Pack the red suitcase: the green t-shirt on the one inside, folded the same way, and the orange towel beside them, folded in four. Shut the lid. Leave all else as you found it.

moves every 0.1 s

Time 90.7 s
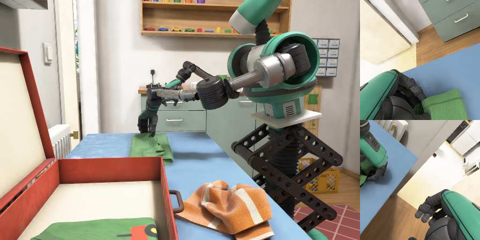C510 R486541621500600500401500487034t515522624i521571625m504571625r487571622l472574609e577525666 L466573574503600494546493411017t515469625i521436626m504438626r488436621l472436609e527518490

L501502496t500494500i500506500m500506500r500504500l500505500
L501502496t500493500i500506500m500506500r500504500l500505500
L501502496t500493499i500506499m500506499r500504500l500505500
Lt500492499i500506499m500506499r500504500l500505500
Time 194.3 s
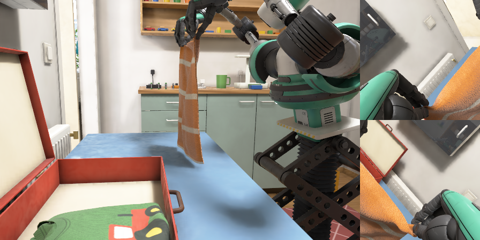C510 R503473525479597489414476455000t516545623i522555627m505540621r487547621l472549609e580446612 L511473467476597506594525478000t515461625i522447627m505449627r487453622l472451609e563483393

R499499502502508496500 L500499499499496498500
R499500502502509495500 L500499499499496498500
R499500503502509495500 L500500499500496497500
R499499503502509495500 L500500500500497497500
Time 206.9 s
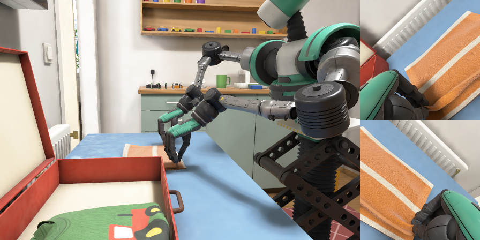C510 R486568524492600499402492480000t516546623i522556627m505540621r487547621l472549609e538477599 L498568464492600500600508503000t514461625i522447627m505449627r487453622l472451609e572519392

R503505501500501497500 L504505500500498497500
R502503501
L501501500
hold
R501500500
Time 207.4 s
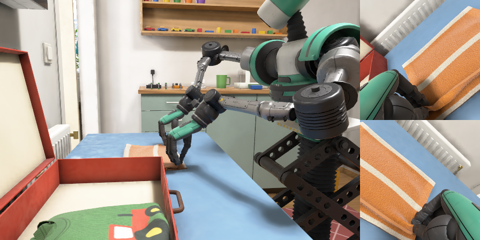C510 R487570524495600499402494481000t516546623i522556627m505540621r487547621l472549609e538478599 L499570464495600500600505505000t514461625i522447627m505449627r487453622l472451609e572520393

hold
Rt504531482i497476489m500499499r500502501l500502500 Lt506463480i496524488m500511493r500498500l500499501
R501500500500501499500t501511494i498490495m499509502r500509501l499508501 L502500500500499499500t503482491i499506497m499500496r499490501l498492501
R502500500501501498500t500487501i499507499m499521505r498520502l499518501 L502500501500499498500t501505499i499492499m499488500r499485500l499483501
R502500500501500498500t500480502i499514500m499524505r500519500l501519500 L502500501500499498500t500515500i499486499m500488499r500484500l500482500
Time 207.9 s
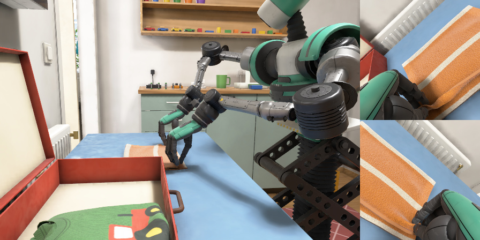C510 R487570524496600499402496482000t515546622i522559627m504545621r487556623l471557610e538477598 L499570464496600500600504505002t514460624i522443626m504443625r487444622l471443610e572520393

R502500500t500476502i499511498m499519504r501512499 L502499500500499498500t501517500i498486498m501486499r501490499
R502499500500500498500i499508498m500514501r502505499 L502499500500498498500m500492499r501492500l501494499
R502499501500500498500t500495500m501510500 L502499501t500504500i500497500m500496500l501497499
R502499501500500498500t500501500i500501499m501509500r500501500 L502500501500499498500t500499501m500500501r500497500
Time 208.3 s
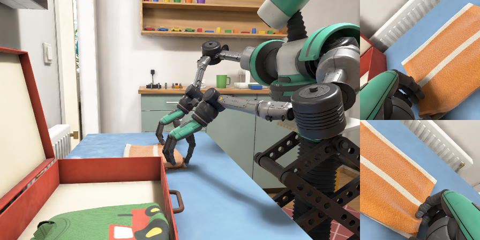C510 R488570524498600500402498481032t515523624i521573625m504567625r488569622l473570609e538477598 L500570464498600500600502507031t515476624i521430625m504431625r488432622l472430609e571520393

R504500501m501507500 L505500500
R508500500500500499500i500496499 L508500501500499499500i500501500m500501500
R512500501i499495500m500504501 L511500501
R513499502i499494500m500503501 L513500502
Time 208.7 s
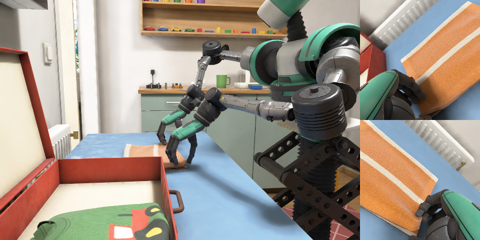C510 R490570525500600500402500481032t515525624i521574625m504571624r487569622l473571609e538476599 L502570465500600500600500508028t515475625i521431625m504432625r487431622l472429609e572520393

R513499502i499493499m500502501 L513500502
R512499502i499492499 L513500502
R513500501i499492499m500501501 L512500501
R513500501m500502502 L512500501
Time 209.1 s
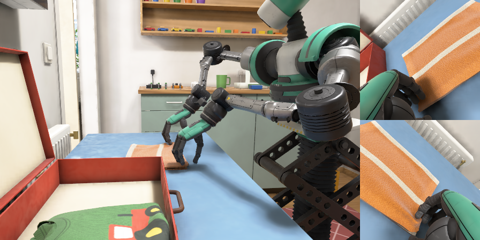C510 R496570526500600500402500481029t515525624i521570625m504570624r487569622l473571609e540477601 L508570465500600500600500508028t515475625i521431625m504432625r487431622l472429609e574521392

R510496501500499500500i500494499 L510496501500501500500
R506489501500497500500i500497500m500500501 L506489501500503500500
R502484501500496500500i501502501m500497499 L502483501500504500500
R501482500500496500500i500504501 L500481500500504500500
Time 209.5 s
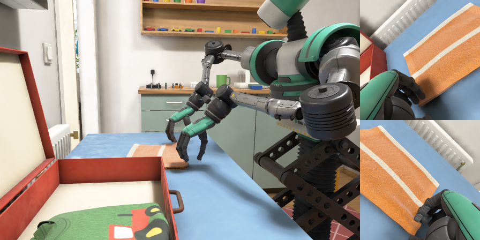C510 R499566526499600500402499478027t515525624i521565625m504571626r487569622l473571609e542475604 L510567466500600500600500505028t515475625i521431625m504432625r487431622l472429609e575519391

R501482500500496499500 L500481500500504500500e499489496
R501482500500496500500 L501481500500504500500e499488496
R499480501500495500500 L499480499500505500500
R496478502500493500500 L496478497500507500500
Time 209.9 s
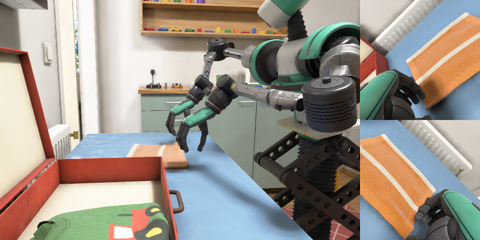C510 R499559526500600500404500473028t515525624i521568625m504569625r487569622l473571609e546471606 L510559466500600500600500500028t515475625i521431625m504432625r487431622l472429609e575515389

R493475502500492500500 L493475496500508500500
R492475503500492500500 L493474495500508500500
R493475503500492500500 L492474495500508500500
R493475503500492500500 L492474494500509500500
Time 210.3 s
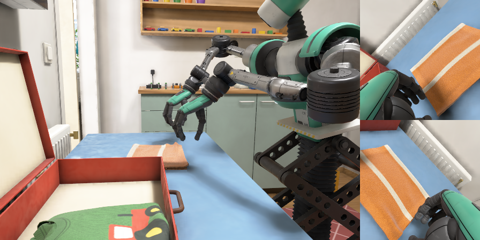C510 R496549527500600500408500462028t515525624i521568625m504569625r487569622l473571609e551467609 L508549464500600500599500488028t515475625i521431625m504432625r487431622l472429609e575511387

R494479502500493500500 L494479496501507500500
L497489498
R499497500
hold
